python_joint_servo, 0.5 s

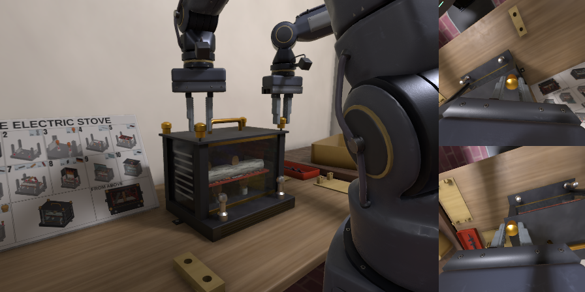R joints -5 29 22 92 -30 73 -133, 461 -109 253, 0 0 -100, 17 99 0, 26. L joints -34 26 -29 94 -8 66 156, 464 172 254, 0 -1 -100, 56 83 -1, 26. Torso joints 489. Base. Camera -1 492 311, 77 -62 -18, -63 -78 -1
right.servo_j([-0.086, 0.509, 0.384, 1.607, -0.526, 1.267, -2.317])
right.gripper.move(0.026)
left.servo_j([-0.599, 0.452, -0.510, 1.635, -0.137, 1.158, 2.729])
left.gripper.move(0.026)
torso.move(0.489)
base.move(0.000, 0.000, 0.000)

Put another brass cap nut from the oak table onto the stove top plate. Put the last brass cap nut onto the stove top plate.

right.servo_j([-0.082, 0.514, 0.382, 1.616, -0.530, 1.253, -2.315])
right.gripper.move(0.000)
left.servo_j([-0.594, 0.460, -0.510, 1.642, -0.135, 1.142, 2.726])
left.gripper.move(0.000)
